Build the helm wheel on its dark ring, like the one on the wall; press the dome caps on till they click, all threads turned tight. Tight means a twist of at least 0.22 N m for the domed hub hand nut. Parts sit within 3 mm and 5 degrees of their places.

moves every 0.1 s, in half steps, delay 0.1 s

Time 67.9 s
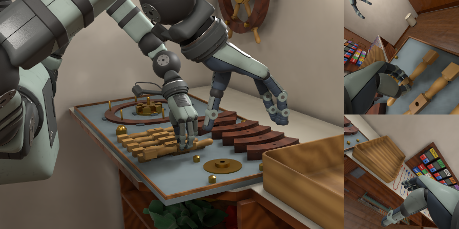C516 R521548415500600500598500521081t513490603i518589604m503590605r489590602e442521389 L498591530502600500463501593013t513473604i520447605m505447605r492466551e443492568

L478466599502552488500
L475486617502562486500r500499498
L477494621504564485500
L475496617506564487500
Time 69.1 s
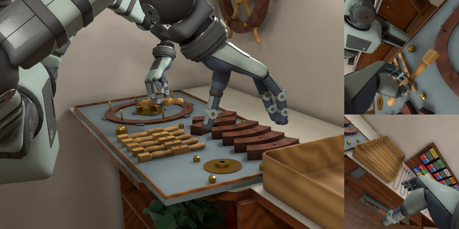C516 R521548416500600500598500521081t513490603i518589604m503590605r489590602e442521389 L485582599530595496576478561013t513473604i520447605m506447605r492464547e445496580

L481510591517548486500e560532469
L488520558511530491500e556538479
L494526526504514495500e543534489
L496518507501504498500
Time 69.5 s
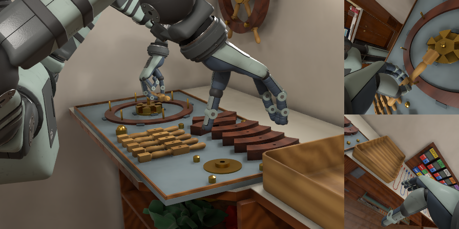C516 R521548416500600500598500521081t513490603i518589604m503590605r489590602e442521389 L482585615537593495587467535013t513473604i520447605m506447605r492464547e456503575

L497506503
hold
hold
hold
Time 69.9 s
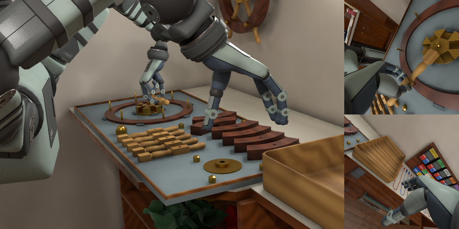C516 R521547416500600500598500521081t513490603i518589604m503590605r489590602e441521389 L482587615537593496588466534013t513473604i520447605m506447605r492464547e457504575

hold
L498500499
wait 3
L497502500
L497506500500502497500t503483494
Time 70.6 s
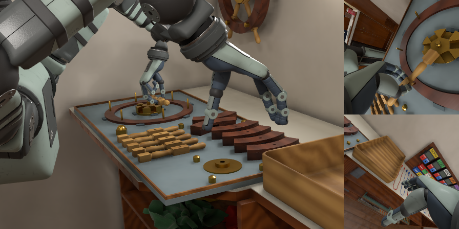C516 R521548416500600500598500521081t513490603i518589604m503590605r489590602e442521389 L482587615537593496588466534013t513473604i520447605m506447605r492464547e457504575

L497510500
L497512500498502499500
L499512502498500499500
L499512502500498500500
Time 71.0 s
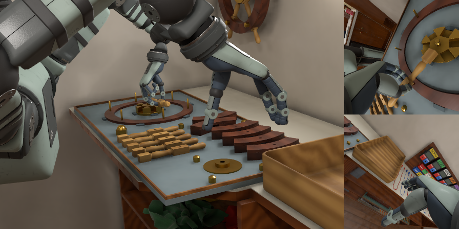C516 R521548416500600500598500521081t513490603i518589604m503590605r489590602e442521389 L482589615539592495588465533013t514473604i520447605m506448605r492464547e458505575

L498510499500492500500
L497506497500486500500
L498502499496484507500
L502502501493486518500
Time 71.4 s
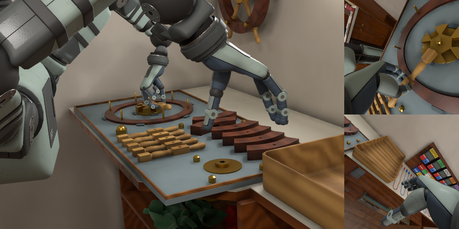C516 R521548416500600500598500521081t513490603i518589604m503590605r489590602e442521389 L482591615538592497585466539013t514473604i520447605m506448605r492464547e458505577

L505502504491492526500
L506506502492500532500
L506506502495504527500
L504508501500504521500
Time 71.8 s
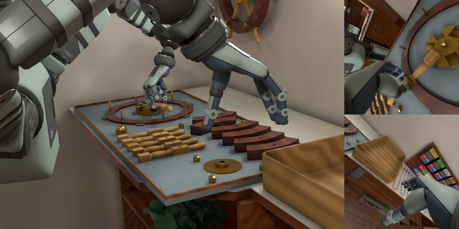C516 R521547416500600500598500521081t513490603i518589604m503590605r489590602e442521389 L483592615520598493589486544013t513473604i520448605m506447605r492464547e456510589

L501510498503502518500
L501510498504502514500
L501512498504504511500
L501512498504504508500
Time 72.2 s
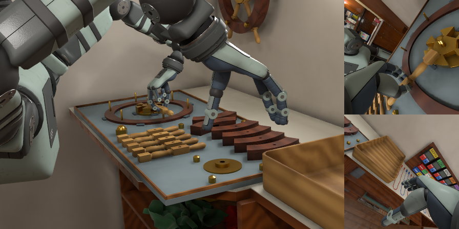C516 R521548416500600500598500521081t513490603i518589604m503590605r489590602e441521389 L484594615507600494591496542013t514473604i520448605m506448605r492464547e458514591

L501512498504502508500
L500510497
L498510499503502503500
L497510500
